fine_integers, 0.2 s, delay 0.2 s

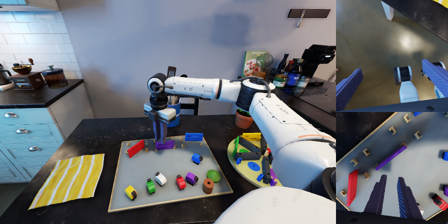R 503 -346 109, -1 0 -100, -98 -17 1, 23. L 396 194 201, 0 0 -100, 0 -100 0, 128. Base. Head -42 31. Camera 137 -60 527, 64 -57 -51, -67 -74 0
50254,-34567,10858,24009,-20170,-43,2347,39592,19395,20070,-31414,-7,-7,12800,0,0,0,-7340,5399

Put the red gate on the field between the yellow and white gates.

57785,-28497,10117,23905,-20415,100,2347,39586,19408,20022,-31426,-9,9,12800,0,0,-1,-7335,5401
